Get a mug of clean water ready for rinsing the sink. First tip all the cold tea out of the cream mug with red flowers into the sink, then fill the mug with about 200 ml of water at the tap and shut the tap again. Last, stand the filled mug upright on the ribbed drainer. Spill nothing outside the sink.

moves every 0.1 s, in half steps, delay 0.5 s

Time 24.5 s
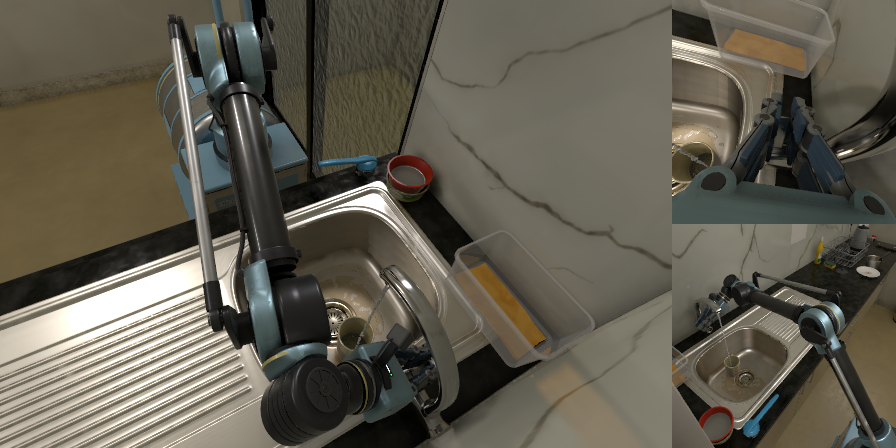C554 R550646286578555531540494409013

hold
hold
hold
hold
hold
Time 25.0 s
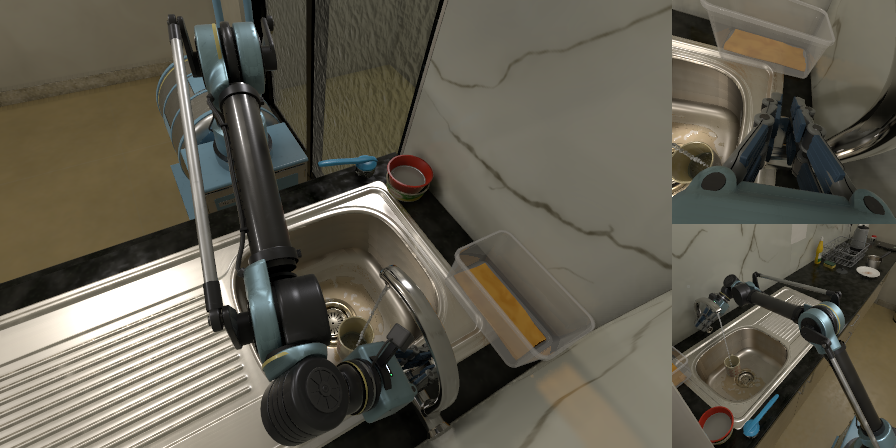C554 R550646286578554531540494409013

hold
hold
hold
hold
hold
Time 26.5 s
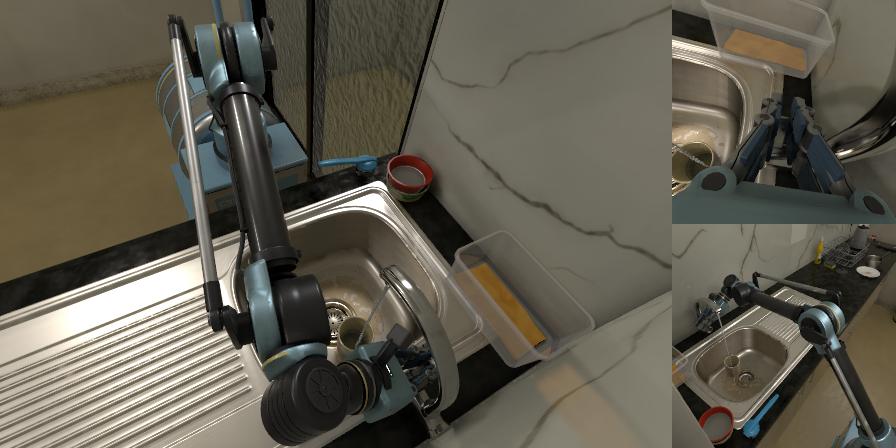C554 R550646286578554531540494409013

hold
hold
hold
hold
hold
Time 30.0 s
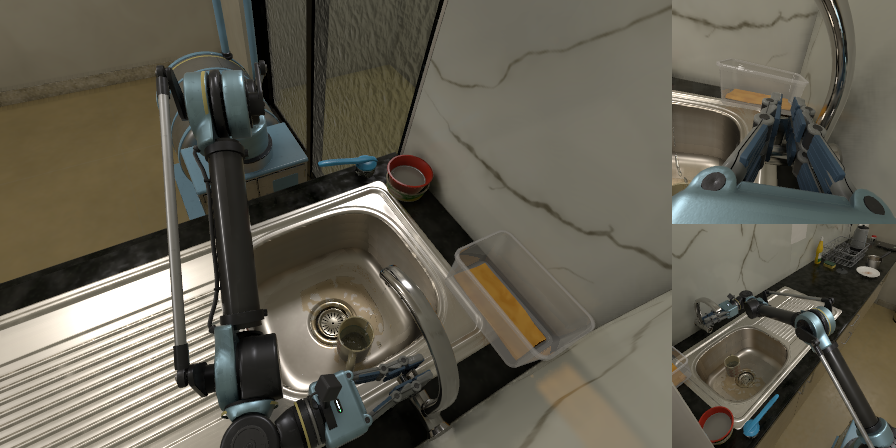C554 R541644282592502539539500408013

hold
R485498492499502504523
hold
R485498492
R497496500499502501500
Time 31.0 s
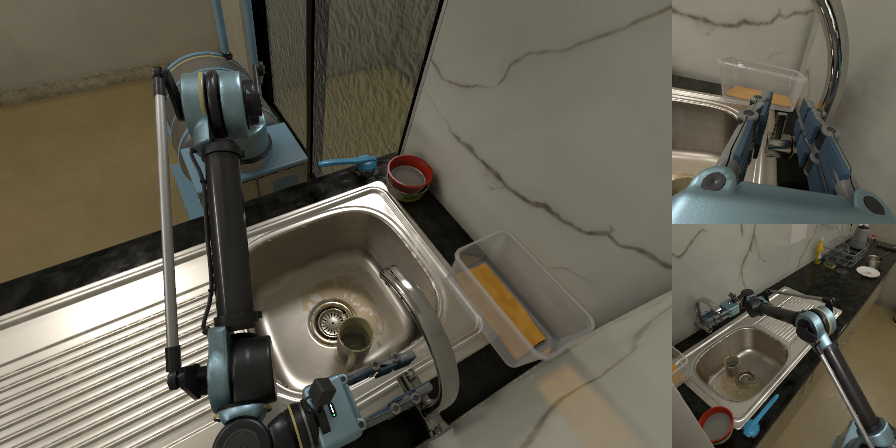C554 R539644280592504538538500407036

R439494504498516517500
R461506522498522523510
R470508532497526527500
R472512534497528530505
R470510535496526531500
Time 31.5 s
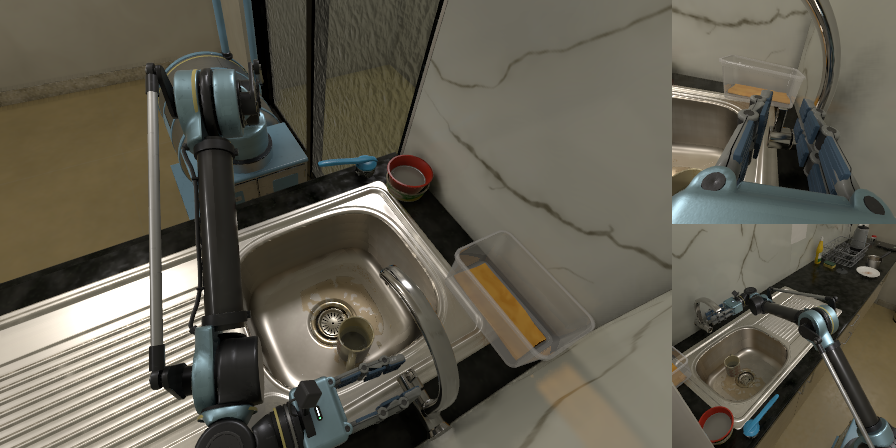C554 R530642278593507535535501406039

R472512534497526530505
R472510534497526530500
R472510534497526530506
R473512535499526531500
R476516535500528530505
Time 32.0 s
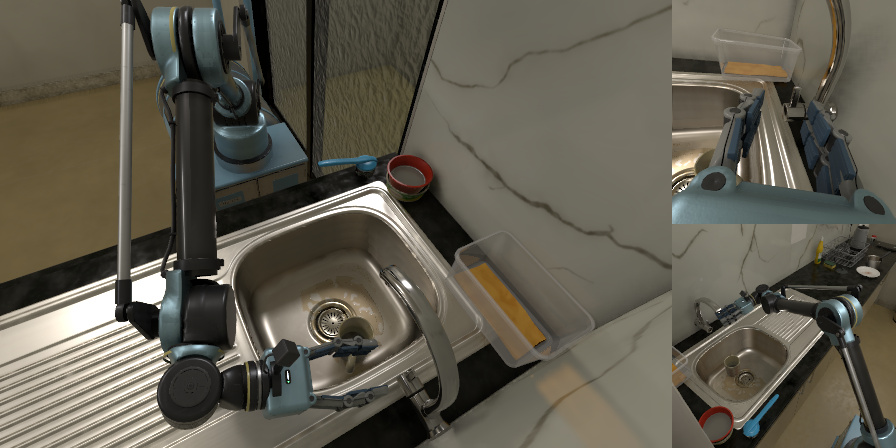C554 R522646285595530513513504401055

R481520539501528528500
R488528540503528527505
R496538543505528527500
R502544545508530527505
R506550546510530525500
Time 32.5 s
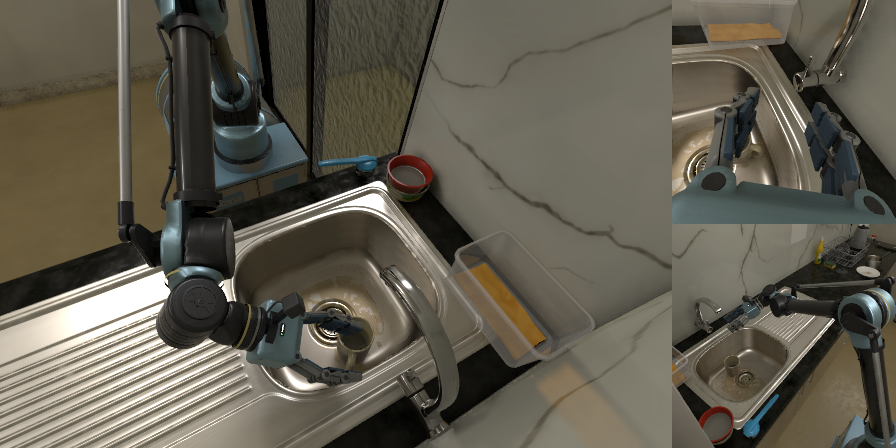C554 R515650293584553491487503401072

R509554546511530524505
R512556546512530522500
R513554548512530522506
R513554548512530522500
R512554546512530522503
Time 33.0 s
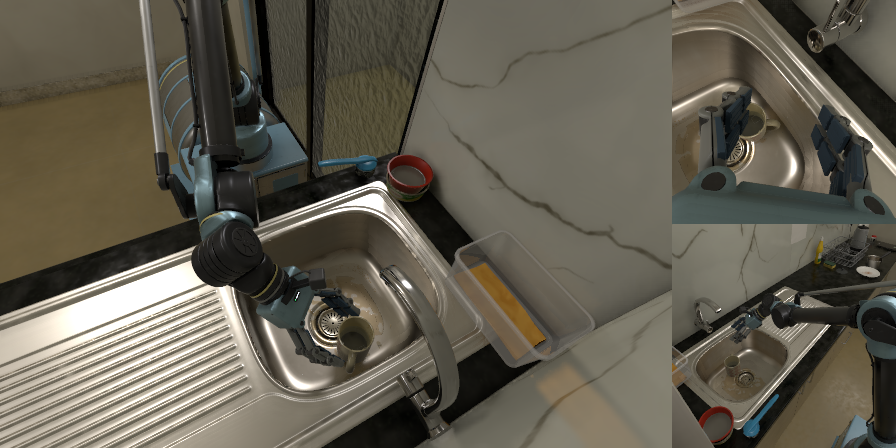C554 R514661304565572475461503408083

R510550542511528521500
R509542538509524517500
R507530528508516512500
R504518517506510508500
R500506508
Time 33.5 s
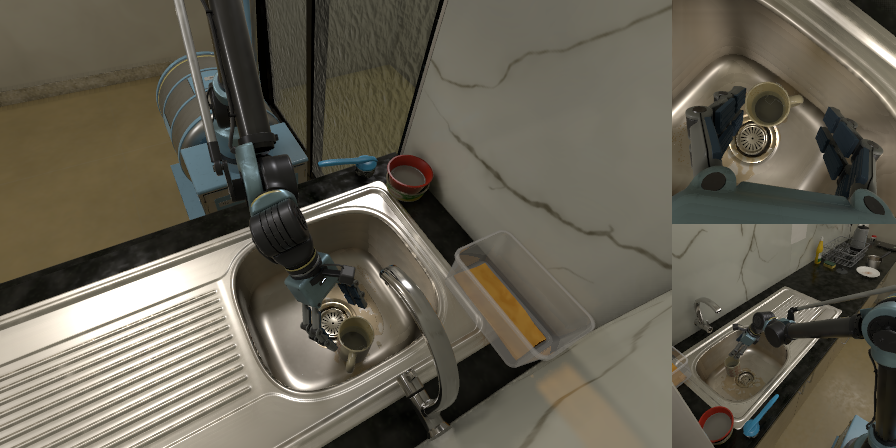C554 R517676316542585469437502422098

R502500504501500501503
R499498501500500500503
hold
R499496501
hold
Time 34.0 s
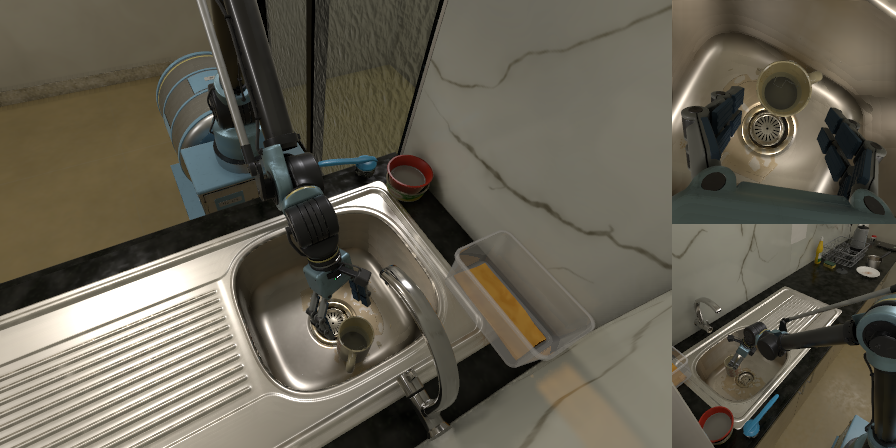C554 R519684322529591469427500432098

hold
hold
R501504499
R504514496
R510532492
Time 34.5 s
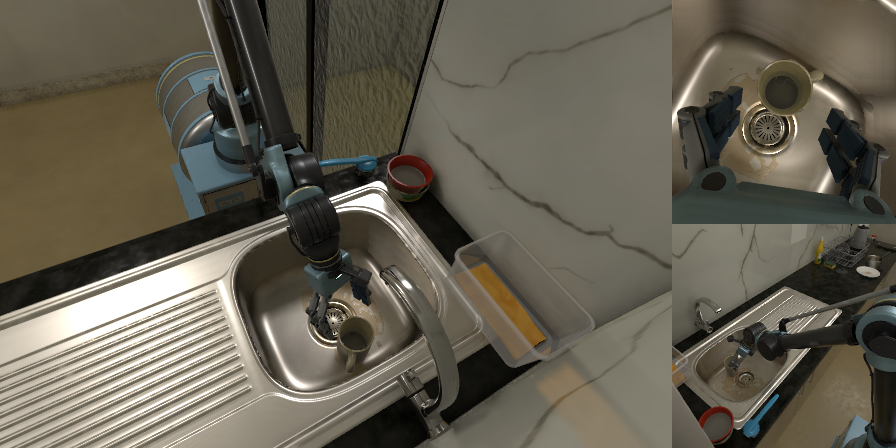C554 R519684322529591469427500432101

R512544490
R514546488
R514542488
R512538490
R511536488
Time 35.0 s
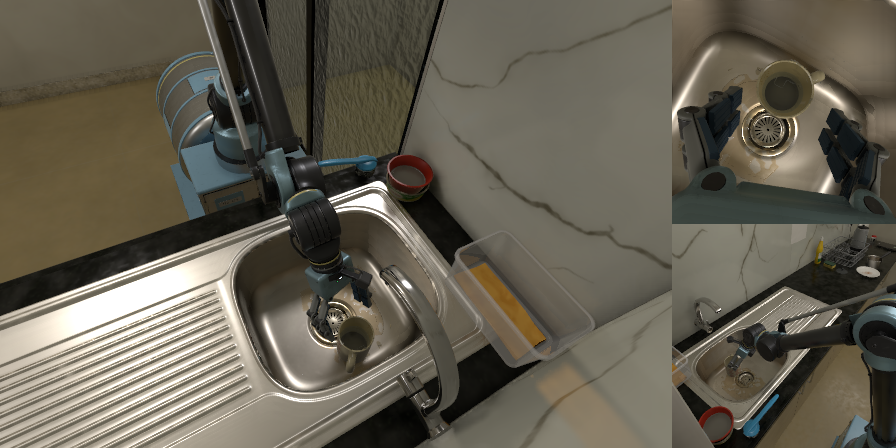C554 R520688321529591469427500432101

R508526491
R505518494
R503508497
hold
R500496503
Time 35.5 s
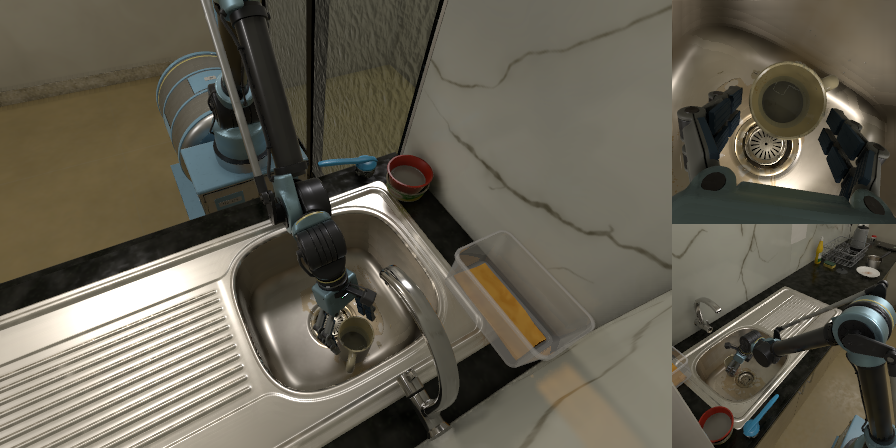C554 R523700318529591469427500432101

R500496503500500500460
R499496501500500500460
R499496501500500500460
R499496501500500500470
hold
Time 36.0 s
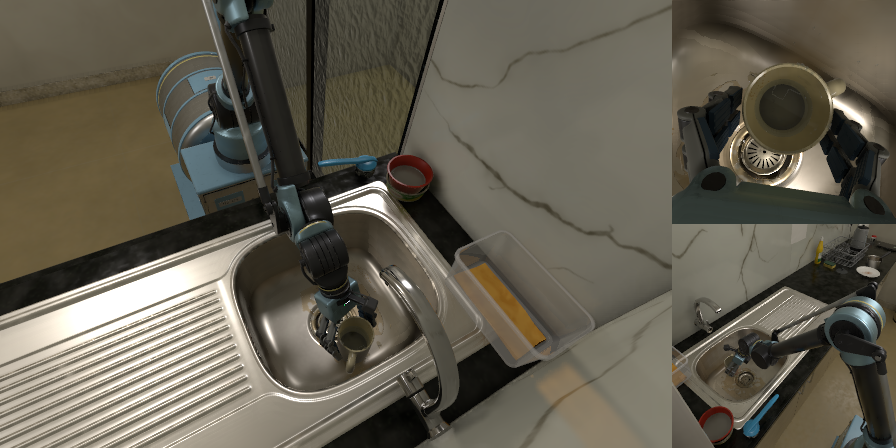C554 R524702317529591469427500432101

hold
hold
R500490503
R500480503
R497464506
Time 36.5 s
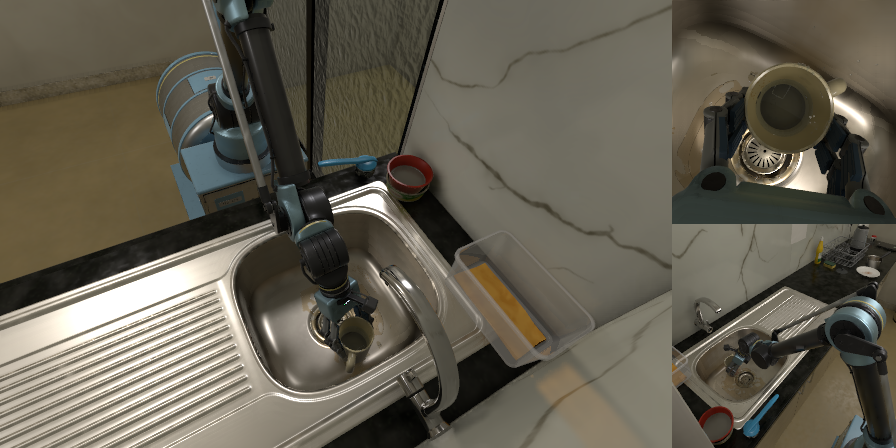C554 R524702317529591469427500432078

R495456509
R493458510
R496468507
R499482504
hold
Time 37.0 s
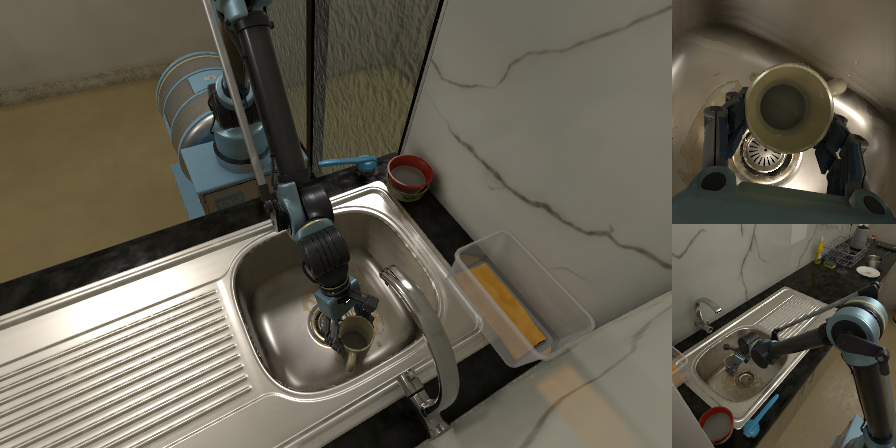C554 R524699317528591469427500432078

R499494501
hold
R497492503
R497486503
R494474503499498499500
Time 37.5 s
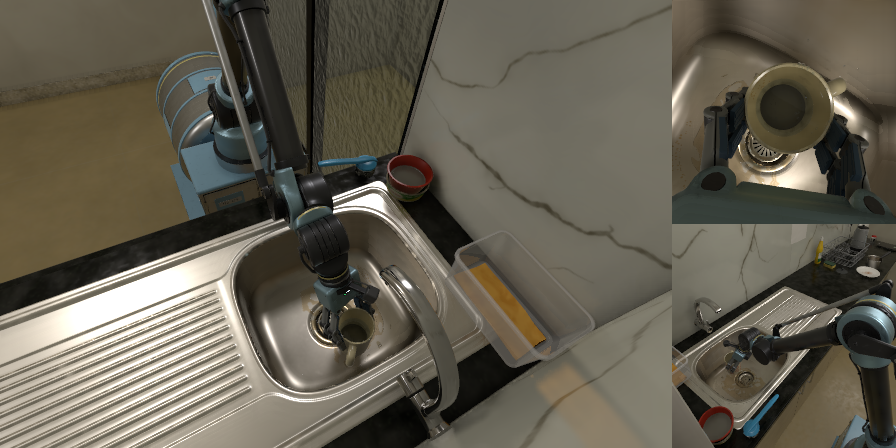C554 R524694318528591469427500432078

R489456503
R485436505499496499500
R480416507500496500500
R476400508500496500500
R473390508499496499500
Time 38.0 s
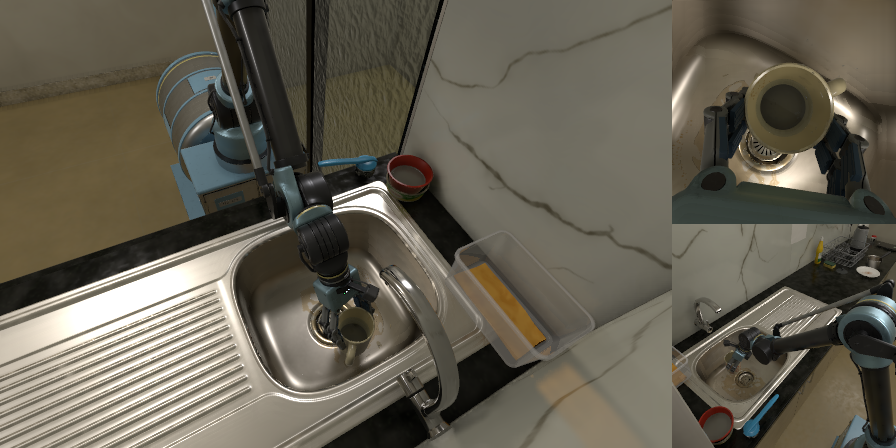C554 R523692319529591469427500432078

R473386508499494499500
R466388504497494500500
R456392501497494500500
R439406493499492499500
R423422484499492499500
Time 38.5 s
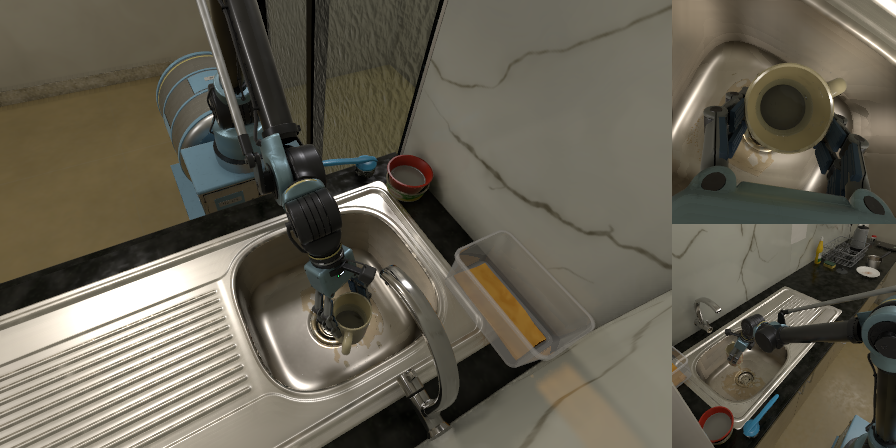C554 R518670320530591471430500429078

R408448473499492499500
R398468466500494500500
R394484462500494500500
R392488461499494501500
R392490461499494501500
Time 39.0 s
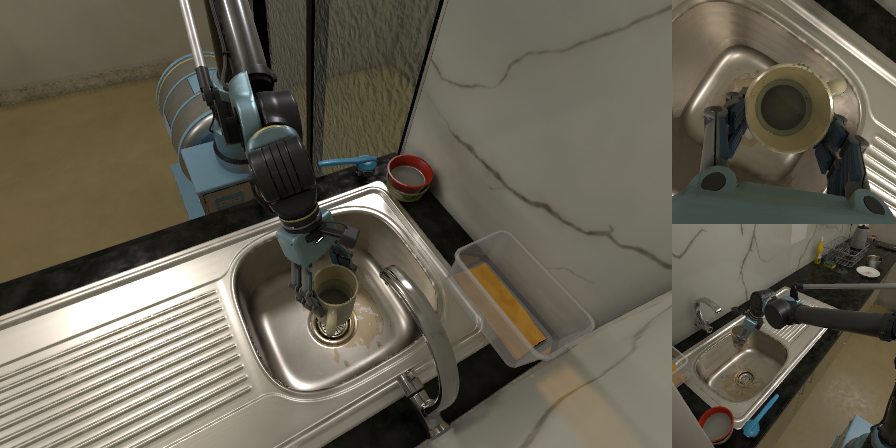C554 R505645319532591472435500424078

R392490461499494501500
R392492461499494501500
R393492460500494500500
R394492462500494500500
R395494464499494501500
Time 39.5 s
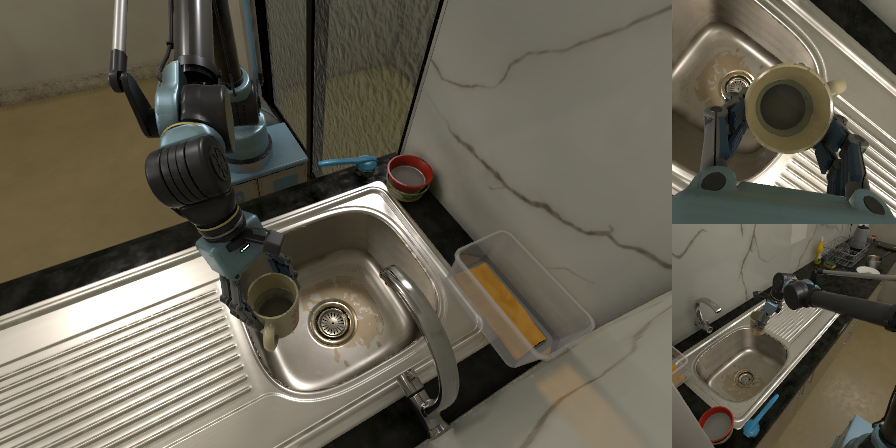C554 R475641308534591475440500420078

R408504467499494501500
R422520472
R447538481500496500500
R470546491
R490538496
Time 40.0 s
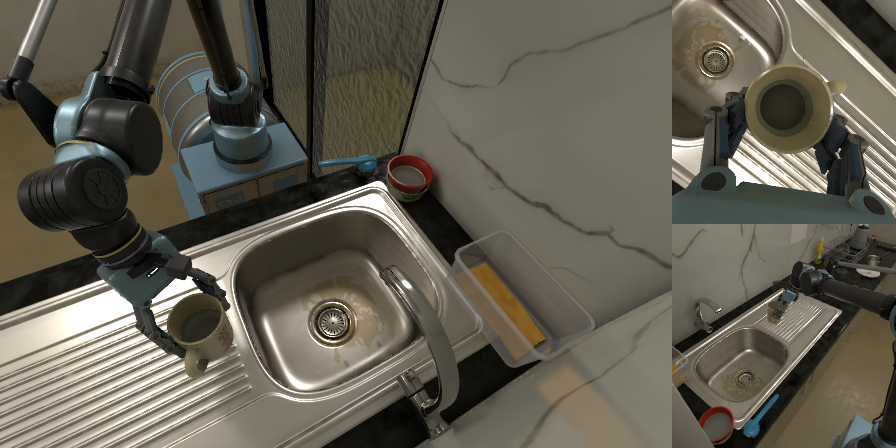C554 R450640298535591477445500417078

R496522502
R499508501
hold
hold
hold
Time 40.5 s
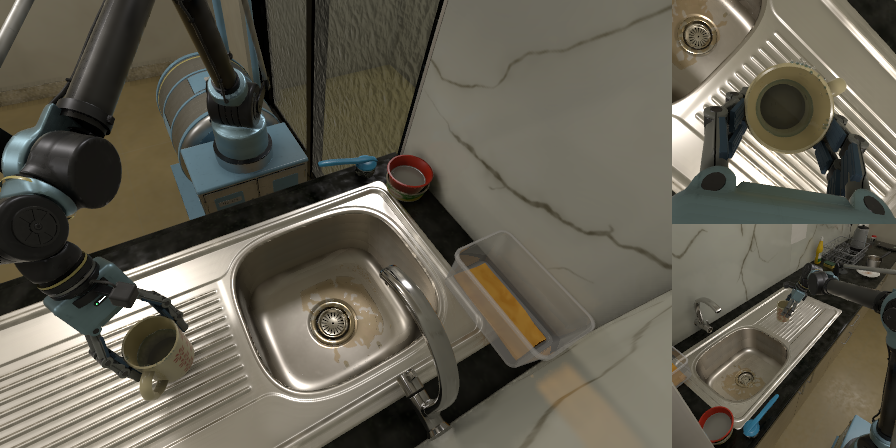C554 R438650293536591478447500415078

R499496504
R499502504
R499506501
R499508501
R499506501
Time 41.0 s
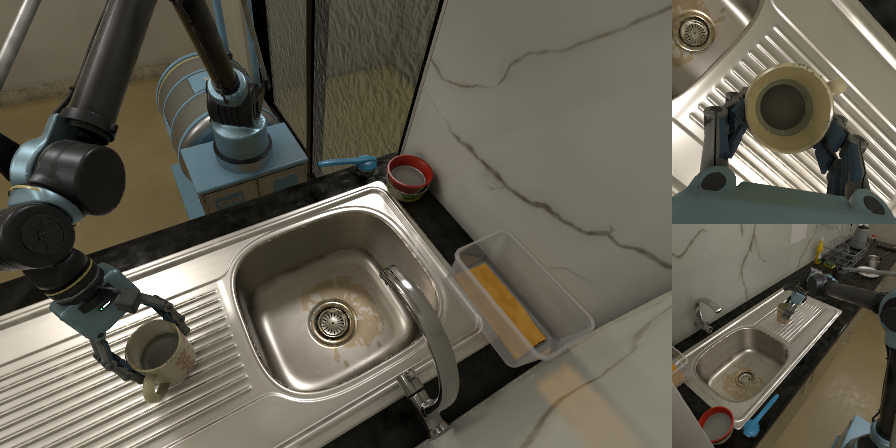C554 R438651293536591478447500415078

R499506501
R499506501
R497506503
R499496501
hold
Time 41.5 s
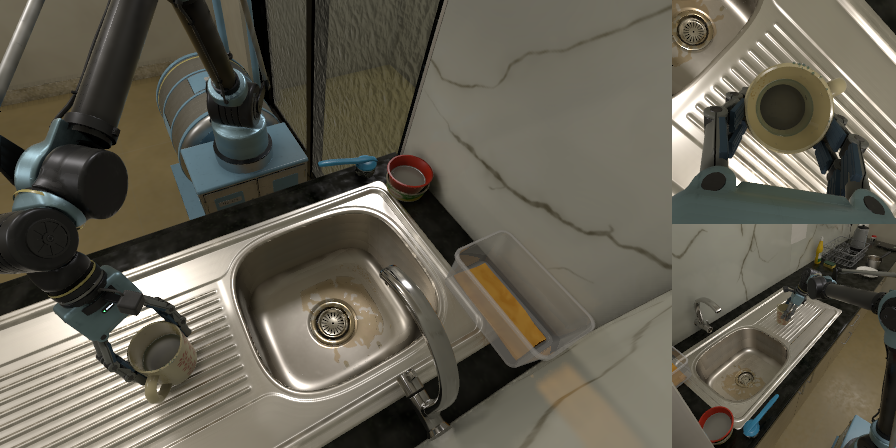C554 R438654294536591478447500415078

hold
hold
hold
hold
R497496503
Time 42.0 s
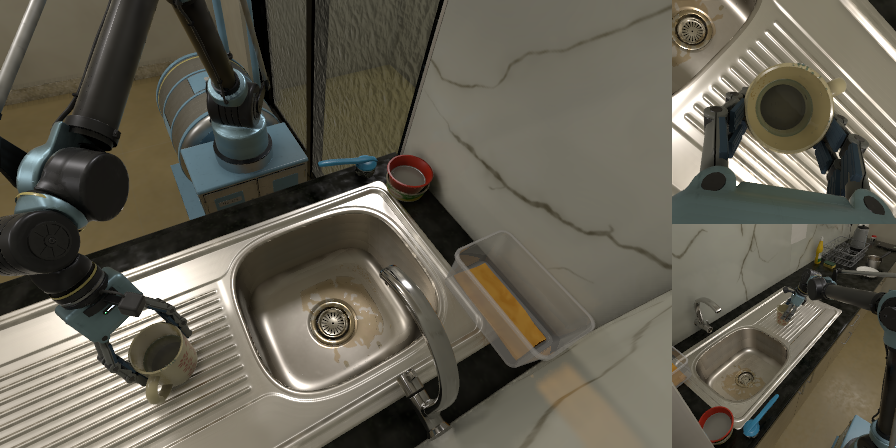C554 R438654293536591478447500415078

R499500504499500499526
hold
R499498501500500500500
hold
R499496501
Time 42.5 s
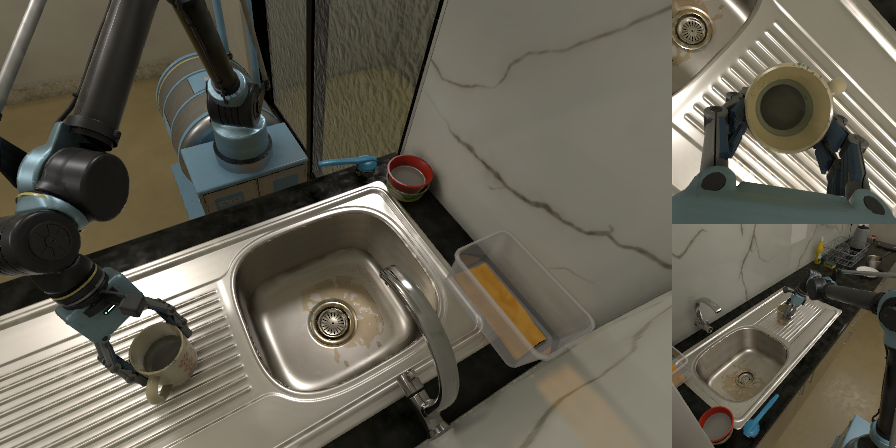C554 R438654293536591478447500415078

R496488504
R490476508
R481452512
R474432517500500500506
R468412520
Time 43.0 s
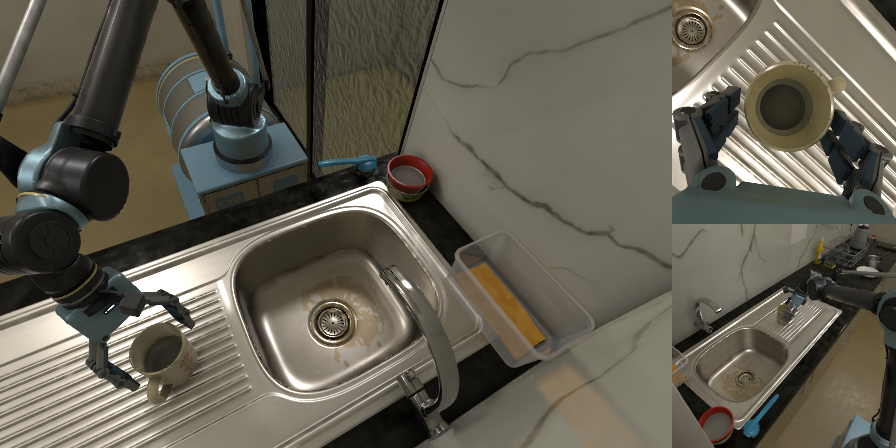C554 R438655294536591478447500415104

R470402521500500500509
R473404518
R478416515500500500503
R486440509
R493462507
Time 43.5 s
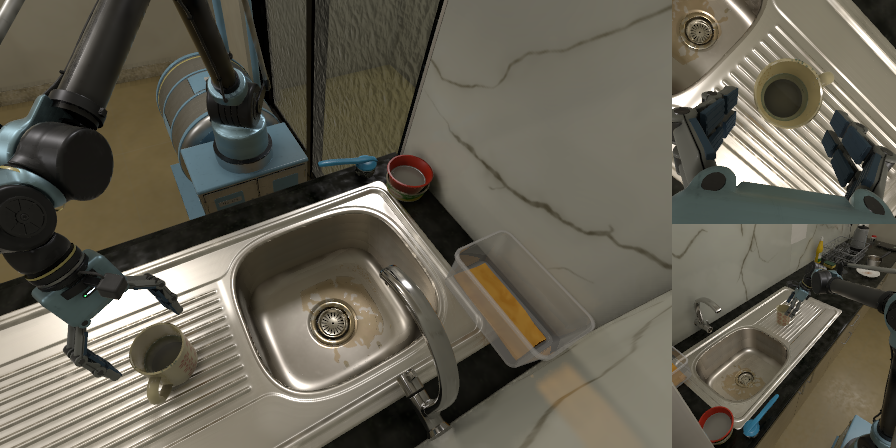C554 R432639297536591478447500415112

R496482504
hold
hold
hold
hold
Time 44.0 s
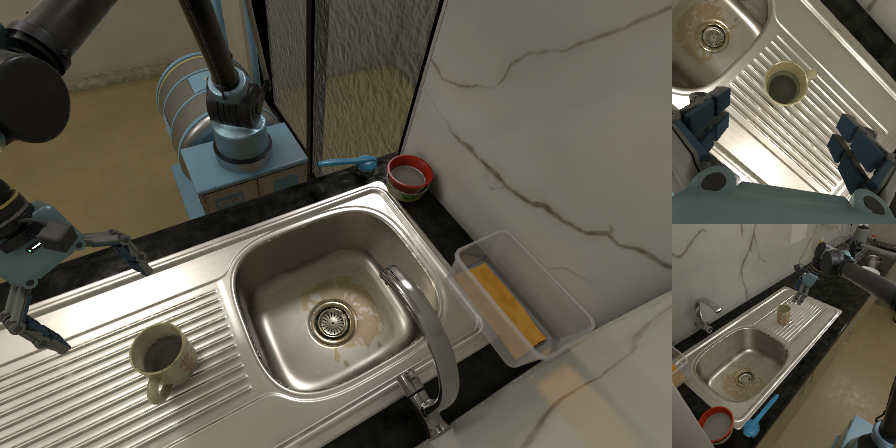C554 R428623300536591478447500415120

hold
hold
hold
hold
hold
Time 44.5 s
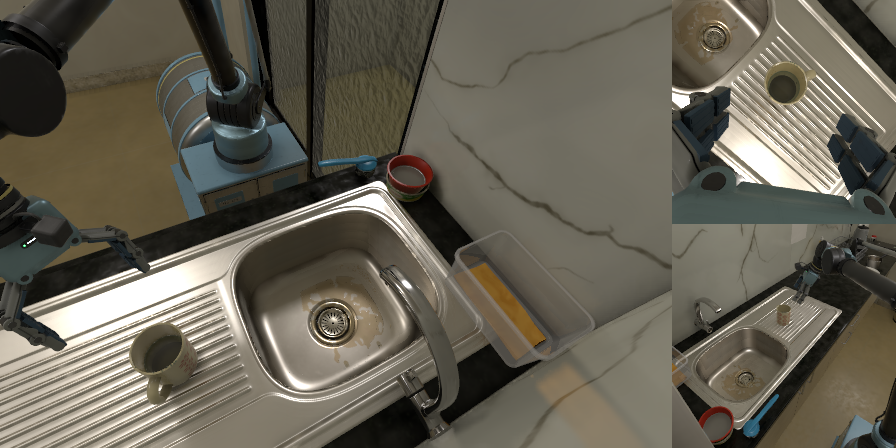C554 R428622300536591478447500415120

hold
hold
hold
hold
hold
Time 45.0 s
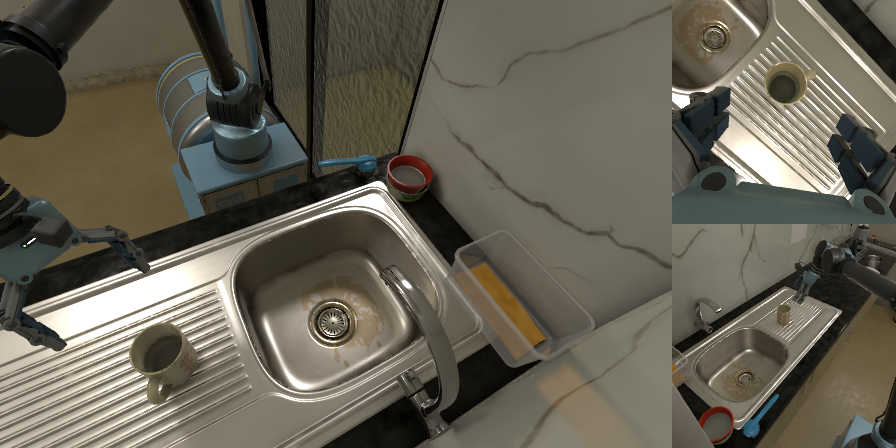C554 R428622300536591478447500415120

hold
hold
hold
hold
hold
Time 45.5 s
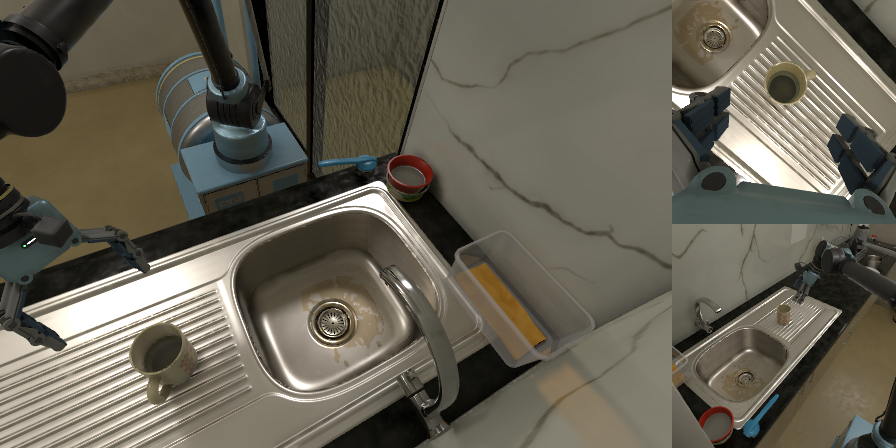C554 R428622300536591478447500415120

hold
hold
hold
hold
hold
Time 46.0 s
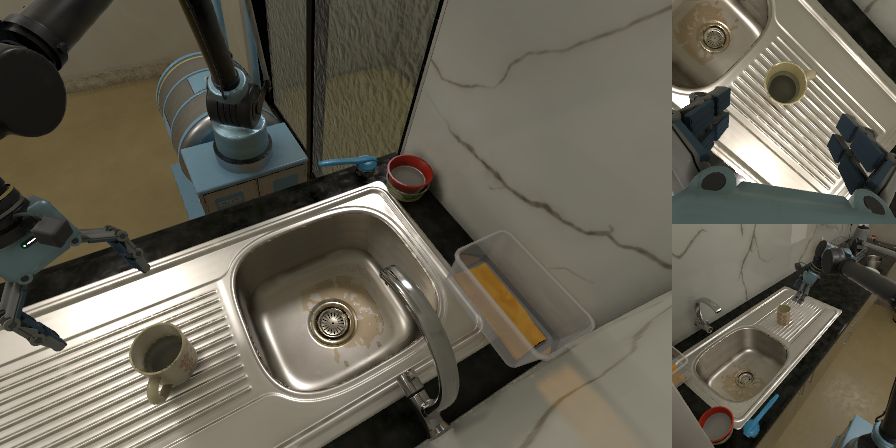C554 R428622300536591478447500415120

done
